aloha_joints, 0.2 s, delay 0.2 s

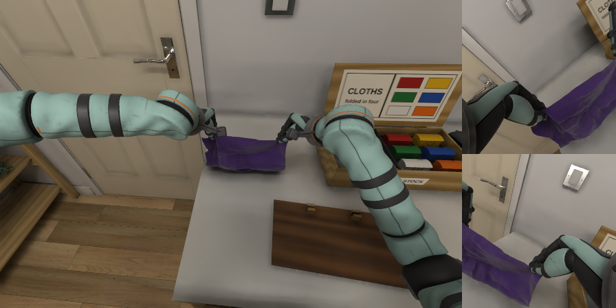R joints 46 25 -18 107 56 -95 77, 581 -81 179, 15 42 -89, 99 -1 16, 0, tips 11 36 105, 18 39 104, 4 40 107. L joints 91 57 -83 108 63 -70 110, 583 96 180, 16 -18 -97, -99 0 -17, 0, tips 11 -34 104, 18 -39 104, 4 -41 106. Torso joints 221. Base. Head 5 38. Camera 159 8 564, 68 7 -73, 9 -100 -1
[1.597, 0.990, -1.443, 1.889, 1.108, -1.226, 1.926, 0.00, 0.011, -0.034, 0.104, 0.018, -0.039, 0.104, 0.004, -0.041, 0.106, 0.809, 0.428, -0.312, 1.875, 0.980, -1.652, 1.343, 0.00, 0.011, 0.036, 0.105, 0.018, 0.039, 0.104, 0.004, 0.040, 0.107, 0.221, 0.000, 0.000, 0.000, 0.088, 0.664]

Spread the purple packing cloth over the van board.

[1.533, 1.011, -1.477, 2.031, 0.977, -1.288, 2.077, 0.00, 0.016, -0.062, 0.090, 0.015, -0.023, 0.095, 0.005, -0.029, 0.099, 0.677, 0.429, -0.344, 2.007, 0.904, -1.630, 1.362, 0.00, 0.016, 0.063, 0.089, 0.014, 0.021, 0.094, 0.005, 0.029, 0.099, 0.221, 0.000, 0.000, 0.000, 0.088, 0.664]
